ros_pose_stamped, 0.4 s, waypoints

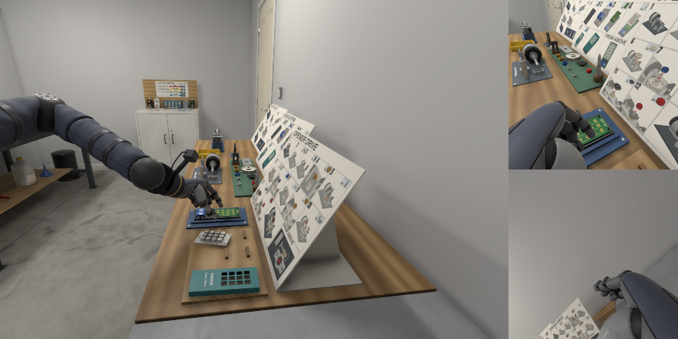R 434 -92 348, 4 100 6, 100 -5 4, 96, tips 15 -12 123, 21 106 124, 4 106 125, -13 107 122, -28 104 102. L 481 592 69, 61 4 -79, 2 -100 -3, 30, tips 15 -16 124, 15 -78 125, 7 -44 74, -10 -40 66, -21 -39 60. Camera 629 -11 409, -7 94 -34, 100 8 2
right_pose: {position: {x: 0.4341, y: -0.0925, z: 0.3475}, orientation: {x: -0.486, y: -0.485, z: -0.536, w: 0.491}}
right_gripper: {position: 0.0960}
right_thumb: {thumb_x: 0.0149, thumb_y: -0.0120, thumb_z: 0.1231}
right_index: {index_x: 0.0211, index_y: 0.1056, index_z: 0.1242}
right_middle: {middle_x: 0.0039, middle_y: 0.1063, middle_z: 0.1253}
right_ring: {ring_x: -0.0126, ring_y: 0.1067, ring_z: 0.1216}
right_little: {little_x: -0.0281, little_y: 0.1043, little_z: 0.1022}
left_pose: {position: {x: 0.4805, y: 0.5924, z: 0.0693}, orientation: {x: -0.947, y: -0.005, z: -0.321, w: 0.019}}
left_gripper: {position: 0.0296}
left_thumb: {thumb_x: 0.0151, thumb_y: -0.0161, thumb_z: 0.1241}
left_index: {index_x: 0.0149, index_y: -0.0777, index_z: 0.1253}
left_middle: {middle_x: 0.0066, middle_y: -0.0436, middle_z: 0.0743}
left_ring: {ring_x: -0.0101, ring_y: -0.0403, ring_z: 0.0657}
left_little: {little_x: -0.0215, little_y: -0.0387, little_z: 0.0596}

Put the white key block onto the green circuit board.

right_pose: {position: {x: 0.4341, y: -0.0924, z: 0.3476}, orientation: {x: -0.486, y: -0.485, z: -0.536, w: 0.491}}
left_pose: {position: {x: 0.4773, y: 0.5350, z: 0.0621}, orientation: {x: -0.921, y: 0.071, z: -0.383, w: -0.009}}
left_gripper: {position: 0.0297}
left_index: {index_x: 0.0150, index_y: -0.0777, index_z: 0.1251}
left_middle: {middle_x: 0.0066, middle_y: -0.0434, middle_z: 0.0737}
left_ring: {ring_x: -0.0102, ring_y: -0.0402, ring_z: 0.0657}
left_little: {little_x: -0.0212, little_y: -0.0387, little_z: 0.0596}
